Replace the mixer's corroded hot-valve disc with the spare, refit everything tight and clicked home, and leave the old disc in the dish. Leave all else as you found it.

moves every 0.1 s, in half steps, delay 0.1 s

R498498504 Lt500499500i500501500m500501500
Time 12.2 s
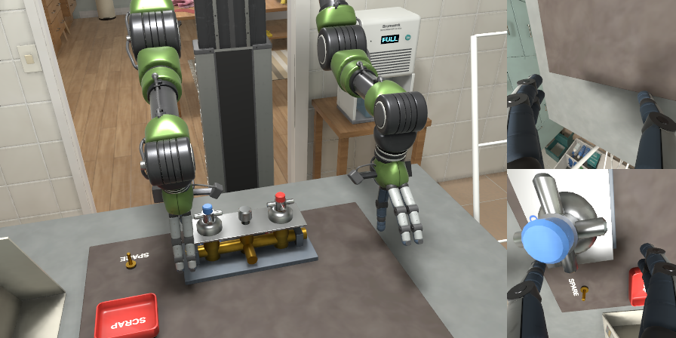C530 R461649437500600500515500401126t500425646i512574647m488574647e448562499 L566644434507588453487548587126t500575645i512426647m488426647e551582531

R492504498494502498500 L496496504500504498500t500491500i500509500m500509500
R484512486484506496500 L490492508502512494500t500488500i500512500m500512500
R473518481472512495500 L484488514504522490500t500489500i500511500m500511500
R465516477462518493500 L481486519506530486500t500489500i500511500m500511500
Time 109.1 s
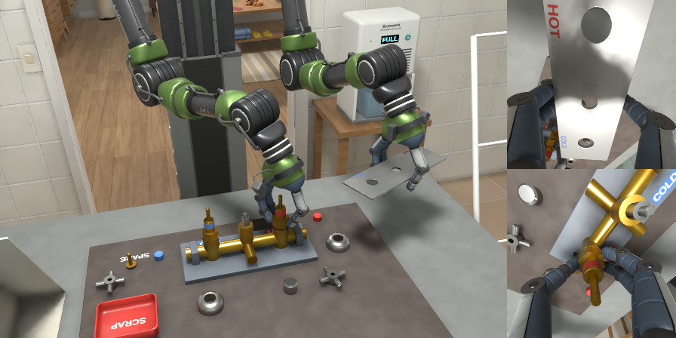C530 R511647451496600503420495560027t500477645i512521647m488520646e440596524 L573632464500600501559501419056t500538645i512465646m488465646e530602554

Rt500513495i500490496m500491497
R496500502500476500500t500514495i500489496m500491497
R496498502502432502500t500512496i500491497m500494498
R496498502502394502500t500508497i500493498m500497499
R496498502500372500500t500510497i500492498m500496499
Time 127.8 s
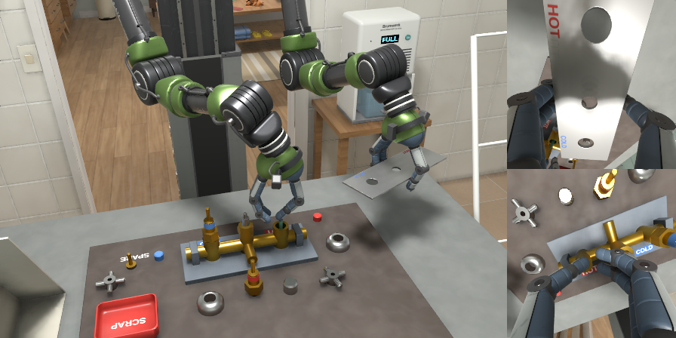C530 R508640446488599492401488503006t500490642i512513645m488513645e442593517 L573632464500600501559501419056t500538645i512465646m488465646e530602554

R511504534t500492503
hold
hold
hold
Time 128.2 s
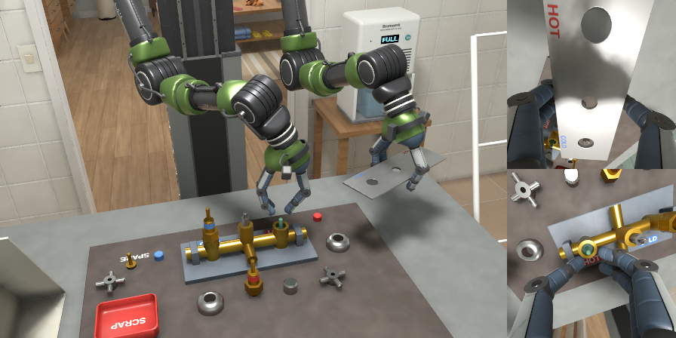C530 R510641452487599491401486499019t500482645i512518647m488517647e443594521 L573632464500600501559501419056t500538645i512465646m488465646e530602554

R500510504
R502522504
R502528504
R500526502
R500520502
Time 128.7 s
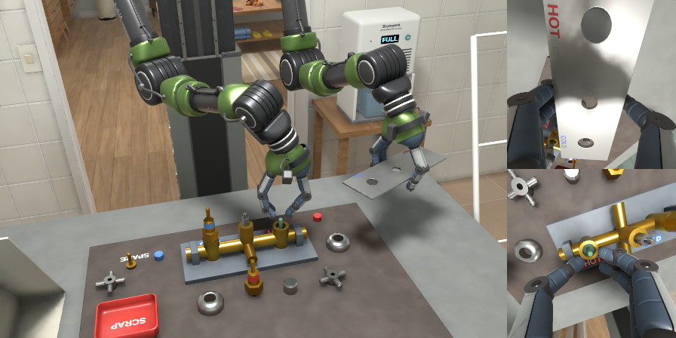C530 R511644452487599492401486499019t500481645i512518647m488518647e443594521 L573632464500600501559501419056t500538645i512465646m488465646e530602554

R498514502
R498508502
hold
hold
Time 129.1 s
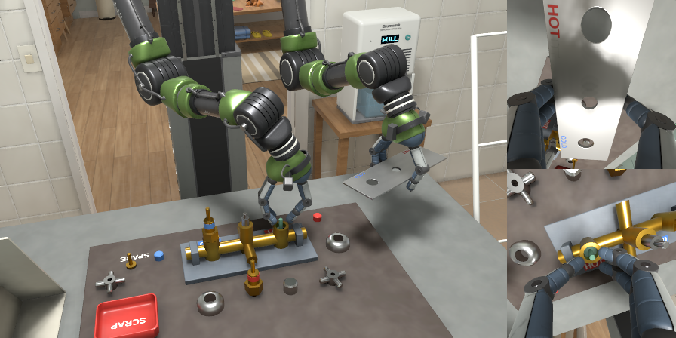C530 R511647452487599492401486499019t500481645i512518647m488518647e443594521 L573632464500600501559501419056t500538645i512465646m488465646e530602554

Rt500504500i500496500m500495500
Ri500495500
Rt500504500i500495500m500494500
Rt500504500i500495500m500494500
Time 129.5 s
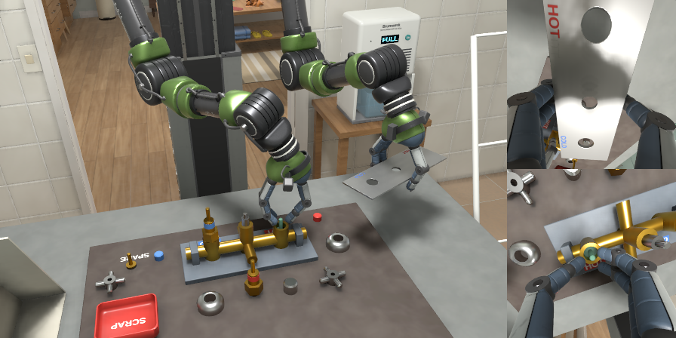C530 R511647452487599491401487499014t500484645i512515647m488515647e443594521 L573632464500600501559501419056t500538645i512465646m488465646e530602554

Rt500504500i500495500m500494500
Rt500504500i500495500m500494500
Rt500505500i500494500m500494500
Ri500494500
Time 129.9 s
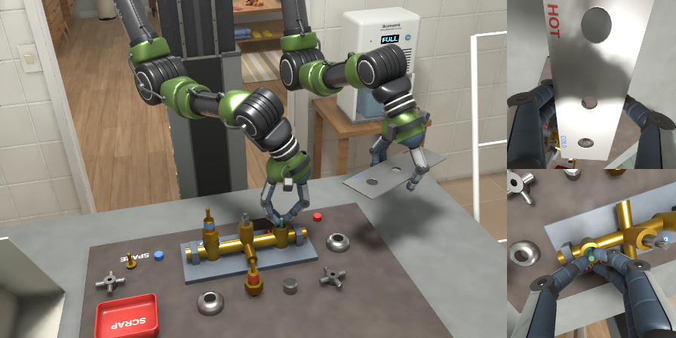C530 R511647452487599491401487499004t500488645i512510647m488508647e443594521 L573632464500600501559501419056t500538645i512465646m488465646e530602554

Rt500501500i500498499m500499499
Rt500503498i500496497m500498498
Rt500504497i500495497m500497498
Rt500506498i500494498m500496499
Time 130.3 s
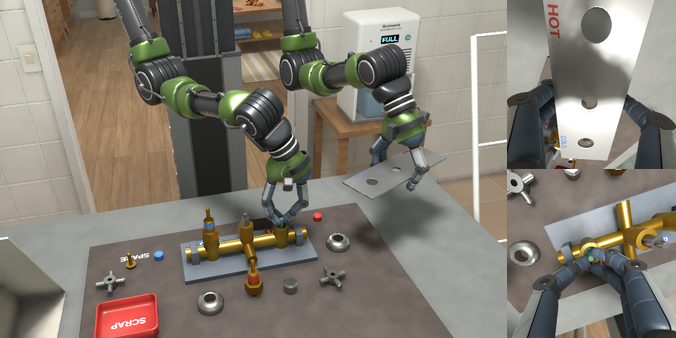C530 R511647452487599491401487499000t500490646i512509648m488505647e443594521 L573632464500600501559501419056t500538645i512465646m488465646e530602554

Rt500505498
Rt500504499i500494498
hold
hold
R498488502
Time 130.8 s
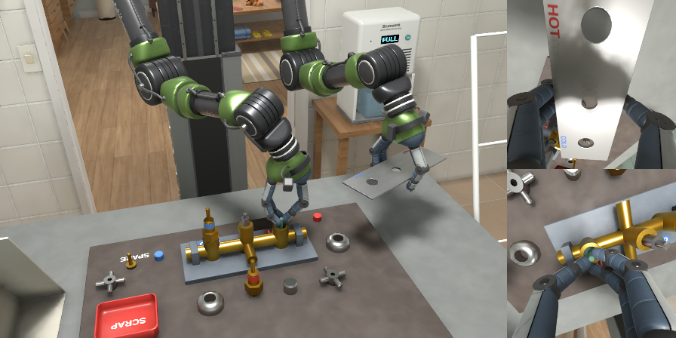C530 R511647452487599491401487499000t500491645i512509647m488502646e443594521 L573632464500600501559501419056t500538645i512465646m488465646e530602554

R498478502
R498470502
R496464502
R490454496500502498500
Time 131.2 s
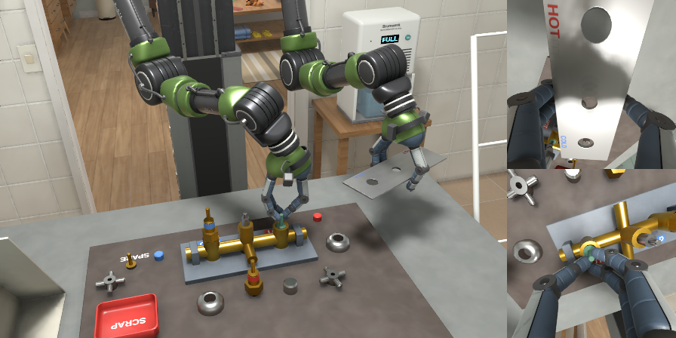C530 R511644452487599491401487499000t500491645i512509647m488502646e443594521 L573632464500600501559501419056t500538645i512465646m488465646e530602554

R480448489500504498500
R459450474500510500500
R438458457500518500500
R416470443500526500500
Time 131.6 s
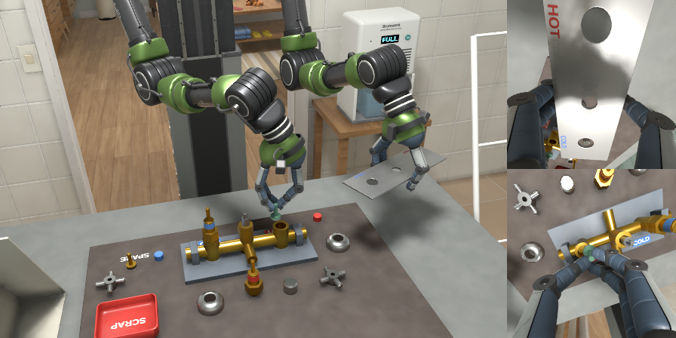C530 R507636449487599492401487503000t500491645i512509647m488502646e442594520 L573632464500600501559501419056t500538645i512465646m488465646e530602554

R403480432500530498500
R395494428500530500500
R393508428500530500500
R395516428500532500500
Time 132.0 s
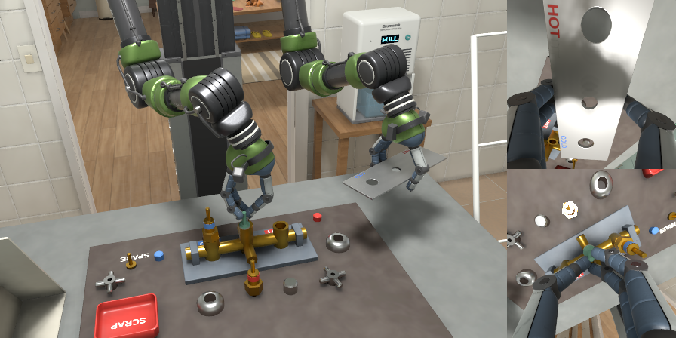C530 R490633437487599495403488520000t500491645i512509647m488502646e437594516 L573632464500600501559501419056t500538645i512465646m488465646e530602554

R395518428500532500500
R395518428500532500500
R395520428500532500500
R395520428500532502500
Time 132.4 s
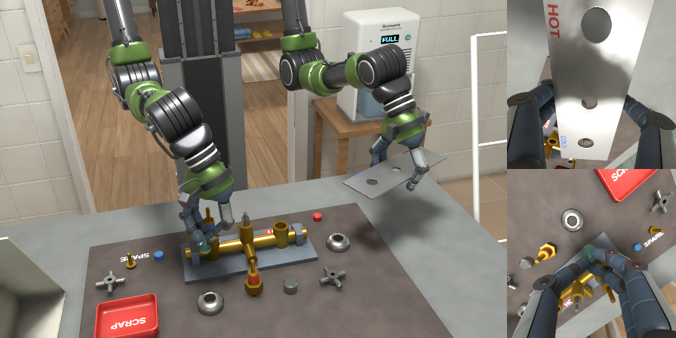C530 R472636424486599498409488539000t500491645i512509647m488502646e431594512 L573632464500600501559501419056t500538645i512465646m488465646e530602554

R395520428498530502500
R395518428498530502500
R397520430498530502500
R409520436498528502500
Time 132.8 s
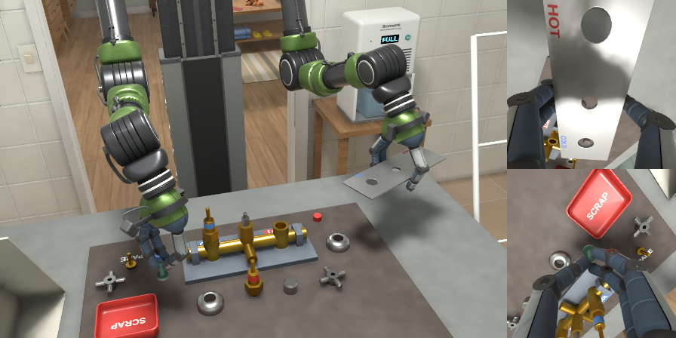C530 R456640412485599501416487554000t500491645i512509647m488502646e426591505 L572632464500600501559501419056t500538645i512465646m488465646e530602554

R424524449498522502500
R449538466498516502500
R471552481
R486564493500504500500
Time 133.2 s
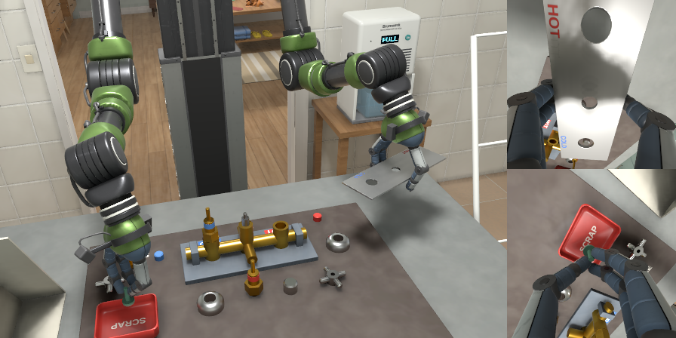C530 R441646402485599503426487566000t500491645i512509647m488502646e422586498 L572632464500600501559501419056t500538645i512465646m488465646e530603554

R494564500
R498550502
R500532504
hold
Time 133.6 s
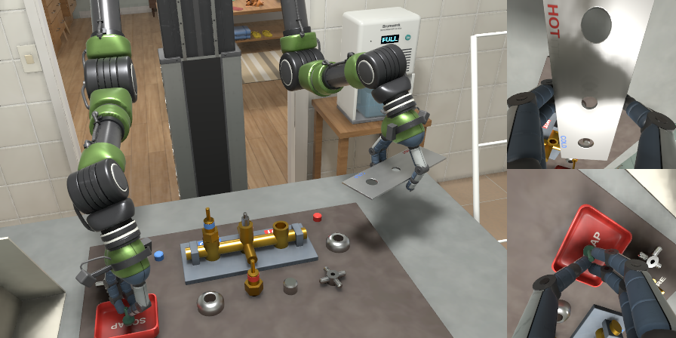C530 R440657401485599503427486567000t500491645i512509647m488502646e421584496 L572632464500600501559501419056t500538645i512465646m488465646e530603554

hold
Ri500493497
hold
hold
Rt500502500i500497499m500499500
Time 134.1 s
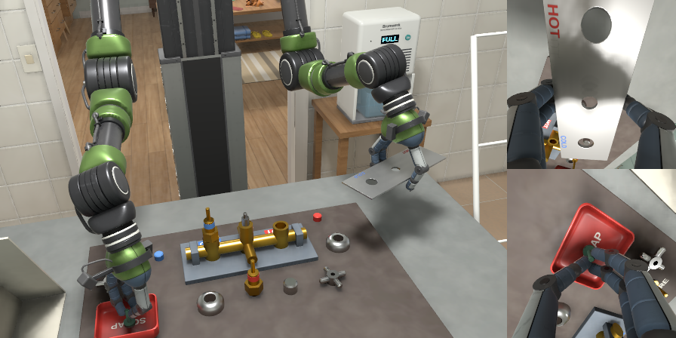C530 R440658401485599503427487567000t500491645i512508647m488502646e421584496 L572632464500600501559501419056t500538645i512465646m488465646e530602554

Rt500500501i500500501m500499500
Rt500498500i500502500m500502500
Rt500497500i500503500m500503500
Rt500496499i500504499m500505500
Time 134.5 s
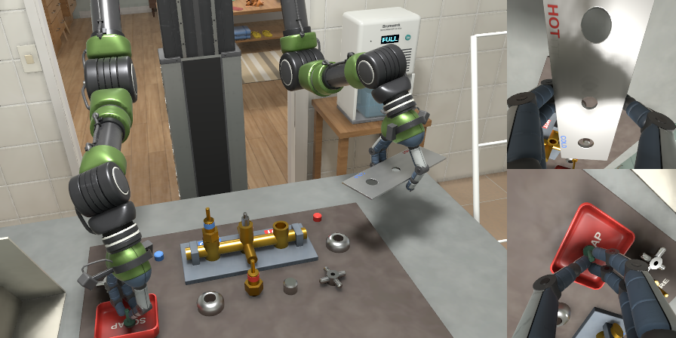C530 R440658401485599503427487567000t500490646i512510648m488502646e421584496 L572632464500600501559501419056t500538645i512465646m488465646e530602554

Rt500492499i500507499m500512500
Rt500493500i500507500m500513501
Ri500505500
Rm500506501
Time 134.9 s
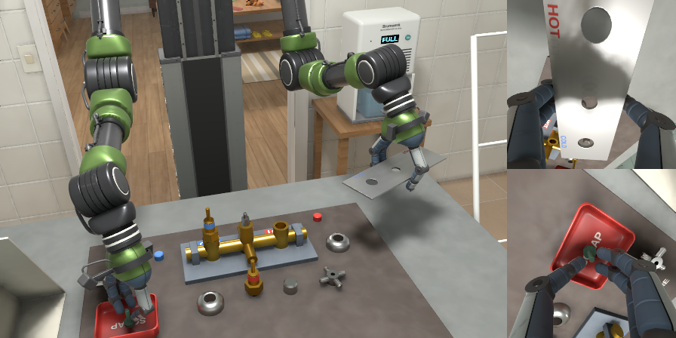C530 R440658401485599503427487567013t500483645i512516647m488511646e422584496 L572632464500600501559501419056t500538645i512465646m488465646e530603554

hold
R498492502
R498480502m500501500
R498464506
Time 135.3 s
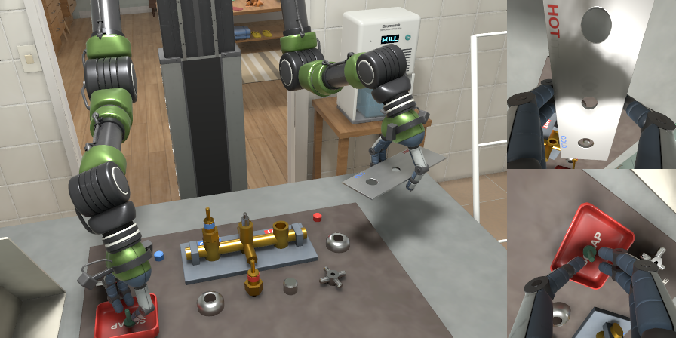C530 R440657401485599503427487567019t500482645i512518647m488517647e421585496 L572632464500600501559501419056t500538645i512465646m488465646e530603554

R498452510498498500500
R495454524500494500500
R490468544500486500500
R483486569500478500500
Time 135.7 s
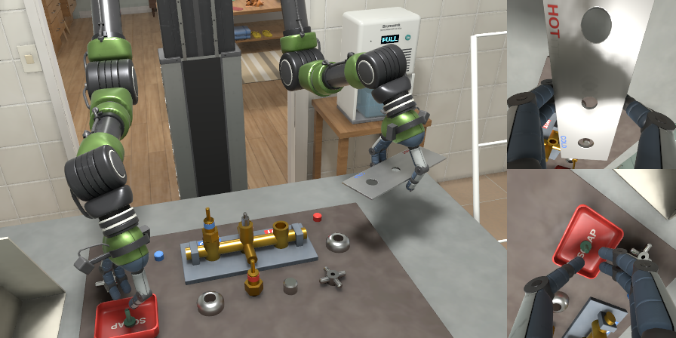C530 R440650403485599502425487565019t500482645i512518647m488518647e421587498 L572632464500600501559501419056t500538645i512465646m488465646e530603554

R478498591500472500500
R476504607500466500500
R473506615502464500500
R473508615502464500500
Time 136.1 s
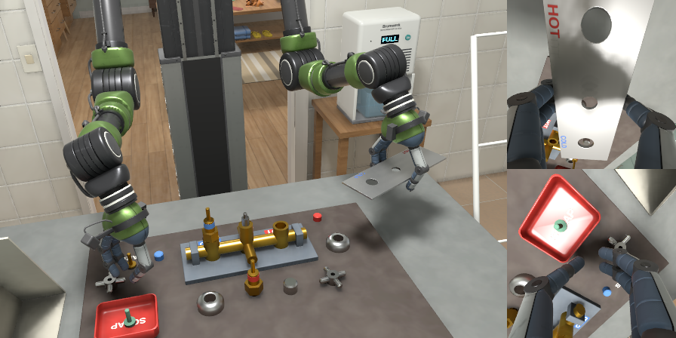C530 R436650419485599499415487551019t500482645i512518647m488518647e418596512 L572632464500600501559501419056t500538645i512465646m488465646e530603554

R474508609502466500500
R478508591502470500500
R483504569502478500500
R490502544502486500500
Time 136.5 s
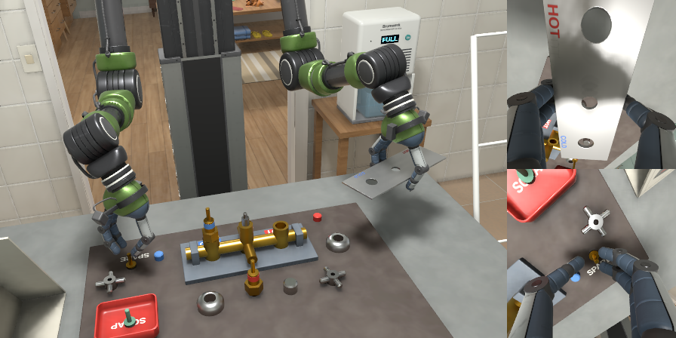C530 R432651437485599496406487533019t500482645i512518647m488518647e414603529 L572632464500600501559501419056t500538645i512465646m488465646e530602554

R495502524
R498500510
R498500504500500500500
R498498502
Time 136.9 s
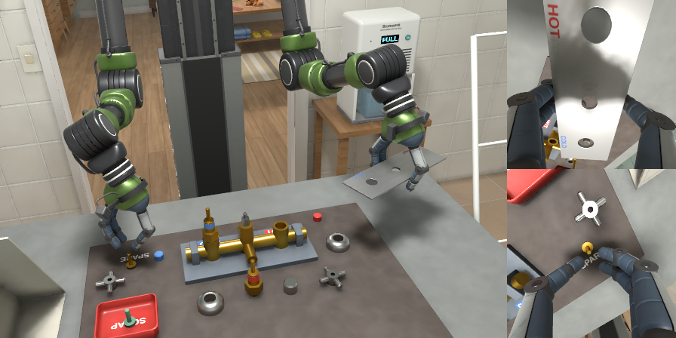C530 R431651441485599496405487528019t500482645i512518647m488518647e414604534 L572632464500600501559501419056t500538645i512465646m488465646e530602554

hold
R500504502
R502516500
R504526500
R502528500
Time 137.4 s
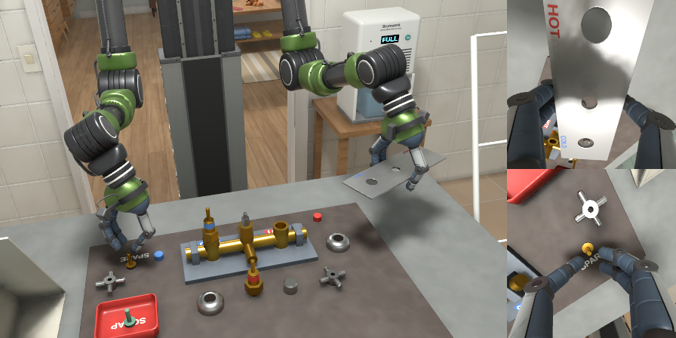C530 R431653441485599496405487529019t500482645i512518647m488518647e414604534 L572632464500600501559501419056t500538645i512465646m488465646e530602554

R502524502
R500518502
R500512504
hold
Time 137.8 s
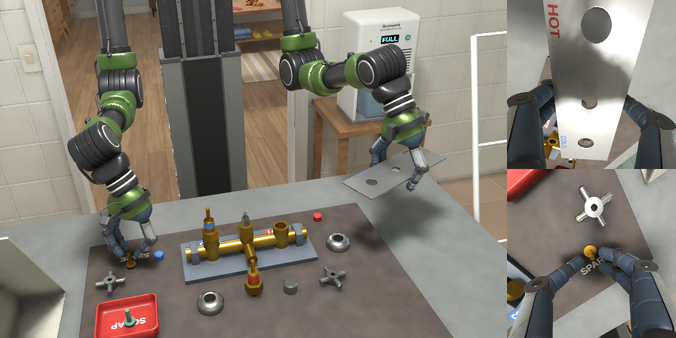C530 R431657441485599496405487529019t500482645i512518647m488518647e414604534 L572632464500600501559501419056t500538645i512465646m488465646e530602554

hold
hold
Rt500504500i500494500m500495500
hold
Rt500505500i500494500m500495500
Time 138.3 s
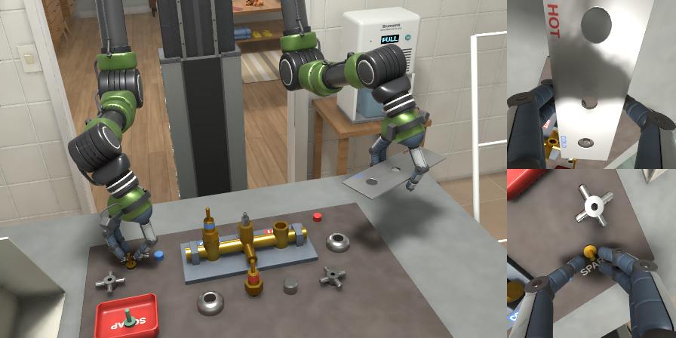C530 R431658441485599496405487529016t500483645i512516647m488516647e414604534 L572632464500600501559501419056t500538645i512465646m488465646e530602554

Rt500505500i500494500m500495500
Rt500505500i500494500m500495500
Rt500505500i500494500m500495500
Rt500505500i500494499m500494500
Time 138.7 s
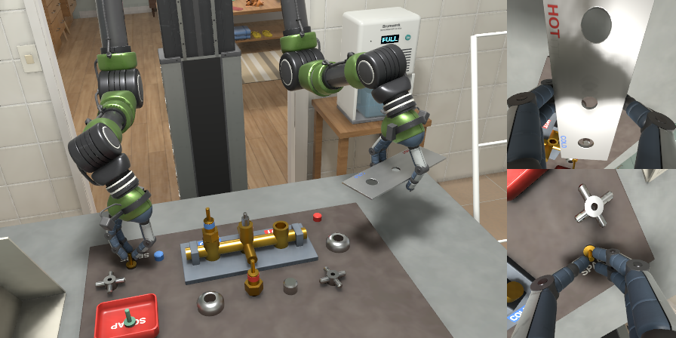C530 R431658441485599496405487529004t500489645i512509647m488510647e414604534 L572632464500600501559501419056t500538645i512465646m488465646e530602554

Rt500501500i500498499m500497500
Rt500503499i500496498m500498499
Rt500505497i500494497m500498498
hold
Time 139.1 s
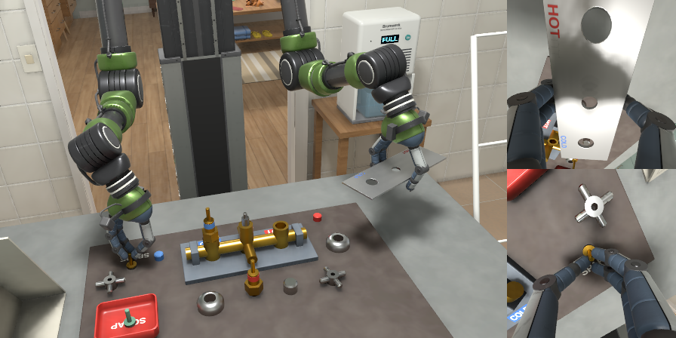C530 R431658441485599496405487529000t500490646i512508647m488506646e414604534 L572632464500600501559501419056t500538645i512465646m488465646e530602554

Rt500506498i500493498m500497499
hold
Rt500504499m500499500
Ri500492497
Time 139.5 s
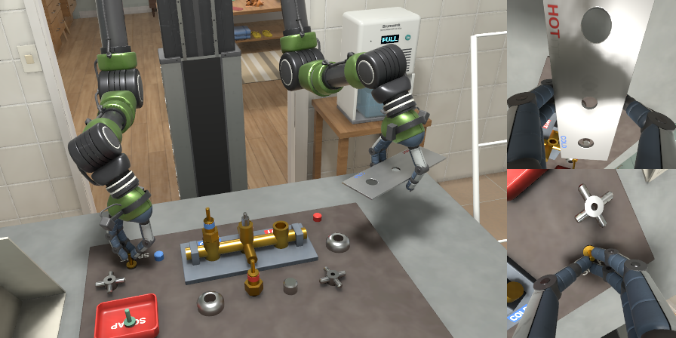C530 R431658441485599496405487529000t500492645i512509648m488503645e414604534 L572632464500600501559501419056t500538645i512465646m488465646e530602554

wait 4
R500498502
hold
hold
R500494502
R502488502
R508466502
R520444505498498500500
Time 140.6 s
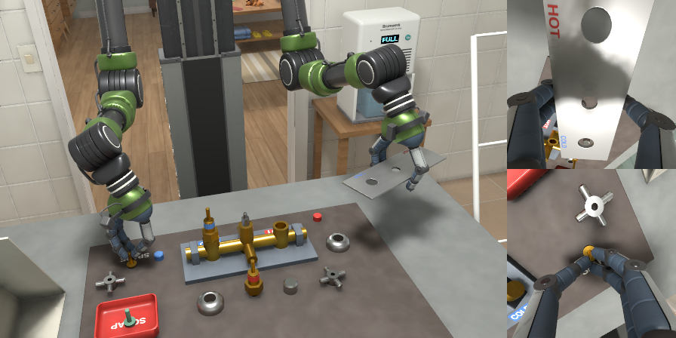C530 R432657441485599496405487529000t500492645i512508648m488503645e414604534 L572632464500600501559501419056t500538645i512465646m488465646e530602554

R546428508500496500500
R572422513500492500500
R591418516500490500500
R601416518500488500500
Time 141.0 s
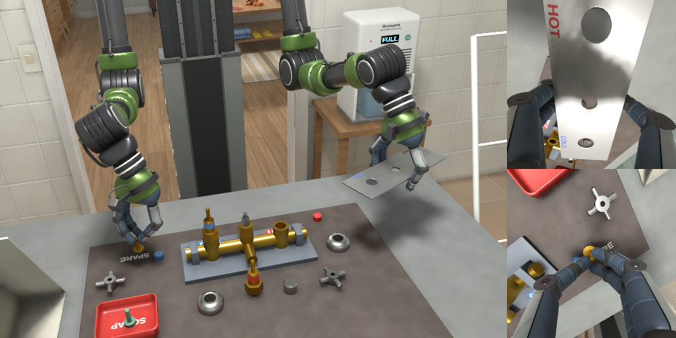C530 R437648441485599495405487527000t500492645i512508648m488504645e415604533 L572632464500600501559501419056t500538645i512465646m488465646e530602554

R605414518500488500500
R607414518502488500500
R607414516502488500500
R607422518500488498500
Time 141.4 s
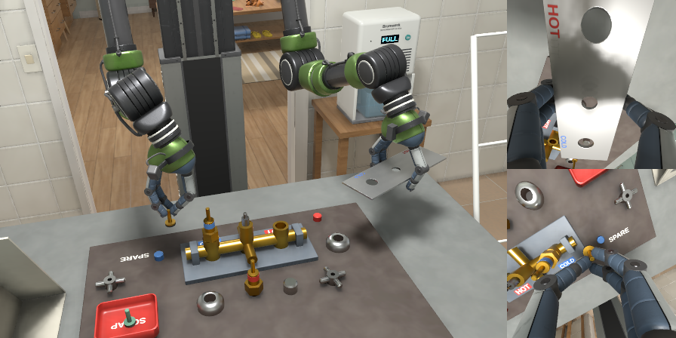C530 R457631444485599494403487519000t500492645i512508648m488504645e421602529 L572632464500600501559501419056t500538645i512465646m488465646e530602554

R609442518500488498500
R611470521500488498500
R615504521500486500500
R619532521500486500500
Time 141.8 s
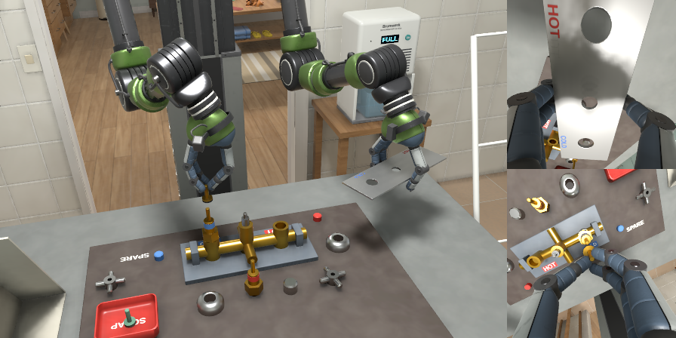C530 R474621447486599493402487513000t500492645i512508648m488504645e430599523 L572632464500600501559501419056t500538645i512465646m488465646e530602554

R621552521500486498500
R617560519500486498500
R603562516500488498500
R583562515500490498500
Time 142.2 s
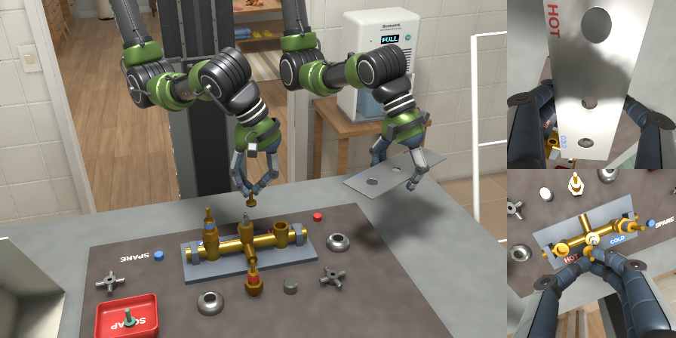C530 R498628450486599492401486504000t500492645i512508648m488504645e438596521 L573632464500600501559501419056t500538645i512465646m488465646e530602554

R554558510
R528552507498496498500
R508534502
Rt500503499
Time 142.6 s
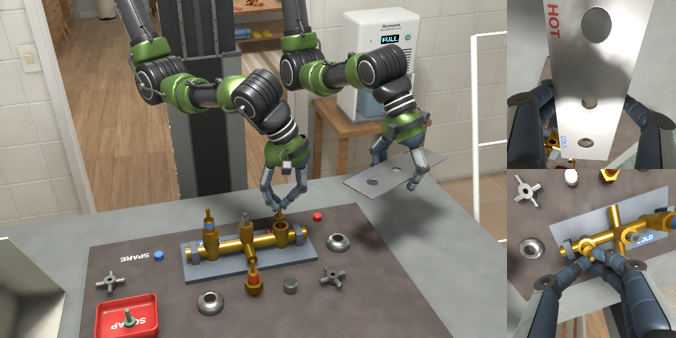C530 R511639452486599492401486499000t500492645i512508648m488504645e443594520 L573632464500600501559501419056t500538645i512465646m488465646e530602554

Rt500501499i500493497m500501500
hold
R498498502t500502499
Rt500503499i500494498
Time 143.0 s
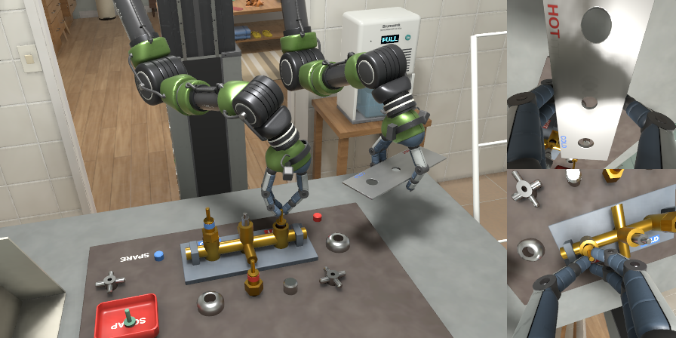C530 R511641452487599491401487499000t500490645i512508647m488504645e443594521 L573632464500600501559501419056t500538645i512465646m488465646e530602554

R496502504
R494506504
R494508504
R496506502
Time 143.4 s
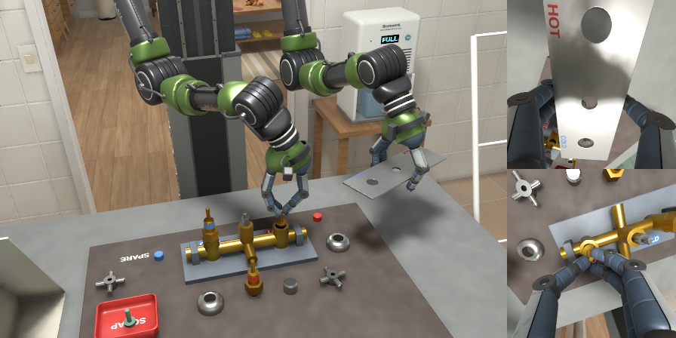C530 R511642452487599491401487499000t500490646i512507647m488504645e443594521 L573632464500600501559501419056t500538645i512465646m488465646e530602554

R498506502
R498508502
hold
hold
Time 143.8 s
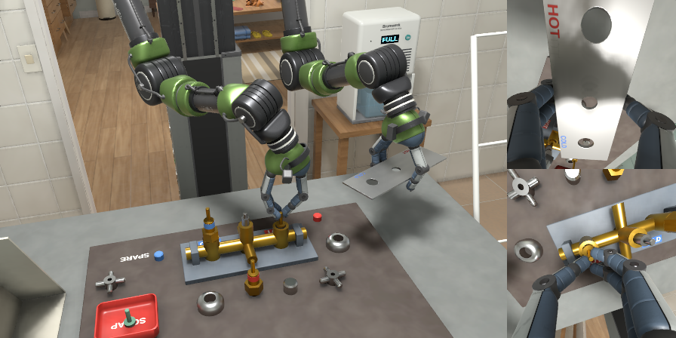C530 R510643452487599491401487499000t500490646i512507647m488504645e443595521 L573632464500600501559501419056t500538645i512465646m488465646e530602554

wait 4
R496498502
hold
hold
R498508502
R498516502
